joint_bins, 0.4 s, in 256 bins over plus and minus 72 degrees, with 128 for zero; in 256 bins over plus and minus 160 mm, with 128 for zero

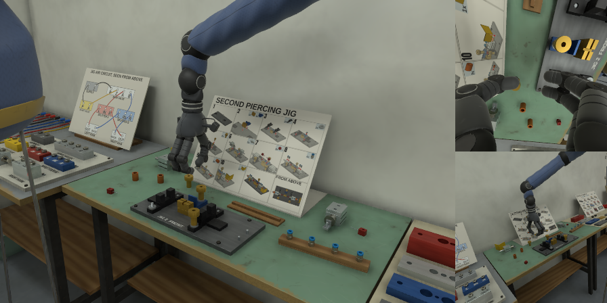R joints 84 41 -112 107 -66 -12 -12, 664 -227 88, -1 0 -100, -97 24 1, 41, tips 0 -33 159, 15 31 160, -15 31 160. Torso joints 883. Base. Camera -317 -604 521, 91 25 -34, 27 -96 2

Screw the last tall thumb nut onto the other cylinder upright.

131 125 124 125 131 131 79 68 128 128 128 128 128 128 128 128 128 128 128 128 128
